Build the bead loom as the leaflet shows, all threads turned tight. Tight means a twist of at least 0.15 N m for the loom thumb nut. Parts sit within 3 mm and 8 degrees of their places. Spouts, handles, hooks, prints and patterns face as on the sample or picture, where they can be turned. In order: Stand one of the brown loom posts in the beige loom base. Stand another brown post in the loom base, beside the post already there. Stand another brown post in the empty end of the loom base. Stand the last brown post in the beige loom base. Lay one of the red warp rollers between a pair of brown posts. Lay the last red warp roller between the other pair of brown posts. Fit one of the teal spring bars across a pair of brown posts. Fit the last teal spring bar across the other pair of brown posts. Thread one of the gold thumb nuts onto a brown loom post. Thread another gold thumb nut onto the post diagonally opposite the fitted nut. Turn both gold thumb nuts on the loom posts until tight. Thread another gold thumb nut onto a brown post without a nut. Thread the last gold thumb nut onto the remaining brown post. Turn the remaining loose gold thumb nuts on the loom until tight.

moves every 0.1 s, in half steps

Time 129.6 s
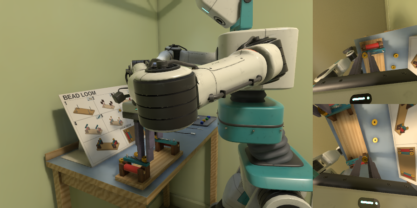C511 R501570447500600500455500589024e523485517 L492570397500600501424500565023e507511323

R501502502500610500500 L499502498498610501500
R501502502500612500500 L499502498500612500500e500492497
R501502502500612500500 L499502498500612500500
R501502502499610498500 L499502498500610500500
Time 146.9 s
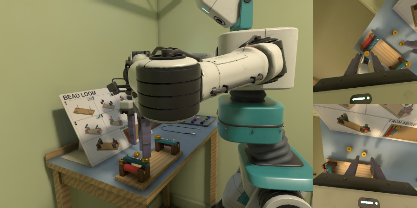C511 R481574444501600500551499586044e519490506 L492564394499600501476499597042e508507321

R487526497500480503500 L501496494499410498500
R496510498 L500496497499408498500
L500498497500408500500
L501498494500410500500
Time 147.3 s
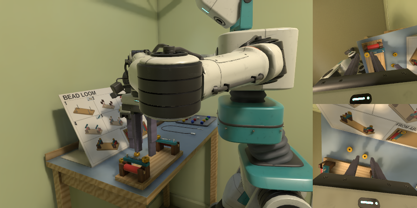C511 R479578444500600500543500590044e519492505 L492563393500600500415500552042e508506321

L501496494500410500500
L499496496500408500500
L499498496500408500500e503492495
L501498494500408500500
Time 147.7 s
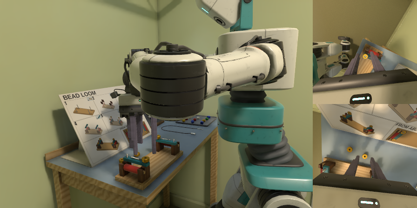C511 R479578444500600500543500590044e519492506 L492563392500600500401500486042e509506320

L502496496500412500500
L502496496502416499500
L500498497502428499500
L500500497500444500500
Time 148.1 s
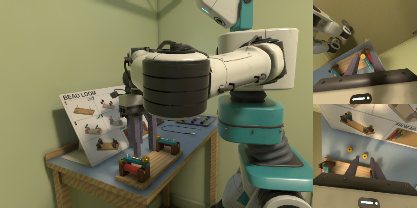C511 R479578444500600500543500590044e519492506 L492562391500600501425500434042e510506319

L500500497500470500500
L500500500500490500500
hold
hold
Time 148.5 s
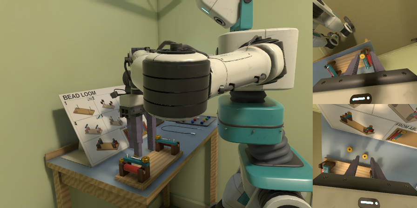C511 R479578444500600500543500590044e519492506 L492562391500600501431500427042e510506319

R497516500
R497532500
R500538500
R500534500
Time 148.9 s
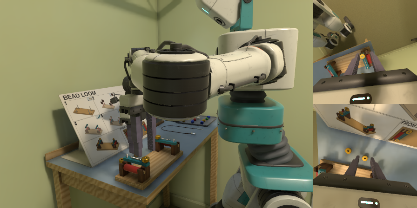C511 R479584444500600500543500590044e518495505 L492562391500600501431500427042e510506319

R500526500
R500516500
R500508500
hold
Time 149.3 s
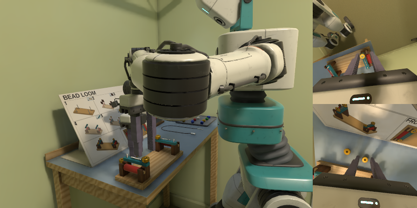C511 R479587444500600500543500590044e518498504 L492562391500600501431500427042e510506319

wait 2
R500500500500500500460
R500500500500500500460
R500500500500500500460
R500500500500500500460
